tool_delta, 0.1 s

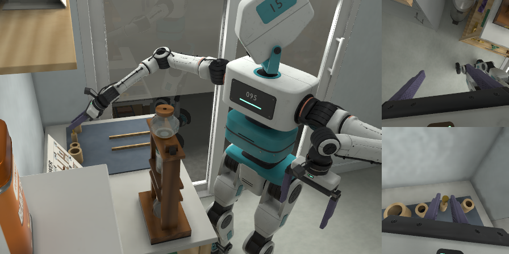R -513 928 1408, -74 67 0, 0 0 100, 30. L 382 775 755, 0 100 0, -69 0 72, 128. Base. Camera 1042, 3 54 84, 100 -5 0

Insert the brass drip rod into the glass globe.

R500500500500500500470 B500500500
